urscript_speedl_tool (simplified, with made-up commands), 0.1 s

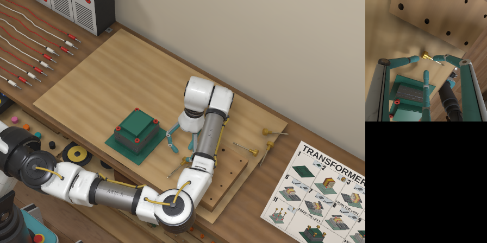R 100 1467 961, -7 100 -7, -64 -10 -76, 41, tips 0 -27 199, 24 14 200, -23 14 199. Base. Camera 2343, 5 80 59, 100 -6 0

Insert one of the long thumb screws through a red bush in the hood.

speedl(in_tool([0.005, -0.002, 0.035, -0.01, -0.02, 0.06]), a=5)
rq_move(195)
set_thumb([0.000, 0.000, 0.000])
set_index([0.000, 0.000, 0.000])
set_middle([0.000, 0.000, 0.000])
set_base([0.000, 0.000, 0.00])
